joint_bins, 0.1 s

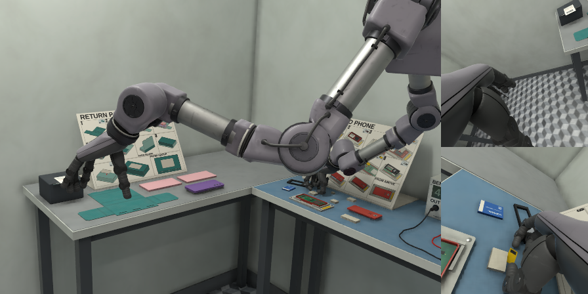R joints -23 25 71 -16 -23 74, 279 -517 -3, 6 6 -100, 73 -69 0, 15, tips 16 26 108, 23 67 110, 5 44 74, -11 40 66, -27 38 59. L joints 22 23 86 23 -72 -2, 592 425 266, 0 0 -100, -100 0 0, 96, tips 15 12 123, 26 -105 124, 5 -106 125, -16 -106 122, -40 -102 103. Torso joints 730. Base. Camera 45 1195 607, 34 -91 -25, -93 -36 4

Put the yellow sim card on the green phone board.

128 128 128 128 128 128 24 128 130 128 128 126 128 128 128 128 128 128 128 128 128 128 128 128 128 128 128 128 255 128 128 128 128 128 128 128 128 128 128 128 128 128 128 128 128 128 128 128
